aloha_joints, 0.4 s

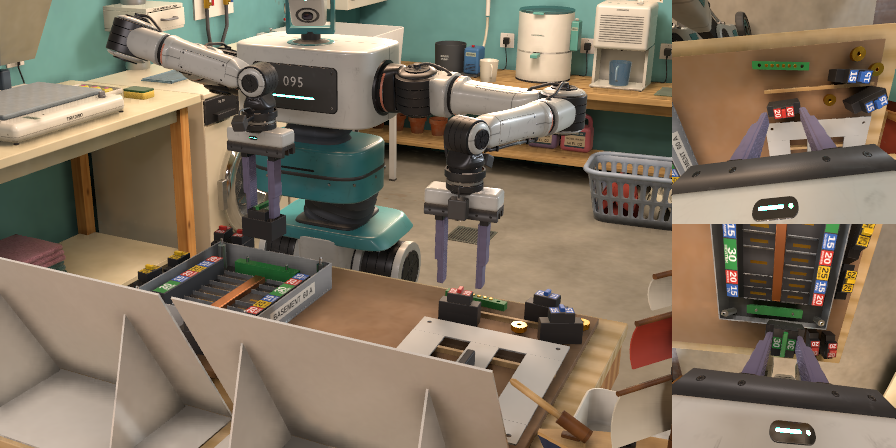R joints 112 7 -100 106 -71 77 -83, 335 35 148, 0 1 -100, -4 -100 -1, 41. L joints 80 88 -79 108 -90 92 -155, 370 465 98, 0 0 -100, -8 100 0, 58. Torso joints 347. Base. Camera 1817 979 749, -83 -44 -34, -46 89 -1
[1.399, 1.528, -1.377, 1.884, -1.571, 1.598, -2.710, 0.45, 1.952, 0.129, -1.749, 1.845, -1.231, 1.350, -1.456, 0.32, 0.347, 0.000, 0.000, 0.000]

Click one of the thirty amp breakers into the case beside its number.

[1.399, 1.528, -1.377, 1.884, -1.571, 1.599, -2.710, 0.45, 1.881, 0.107, -1.790, 1.451, -1.240, 1.433, -1.836, 0.25, 0.347, 0.000, 0.000, 0.000]
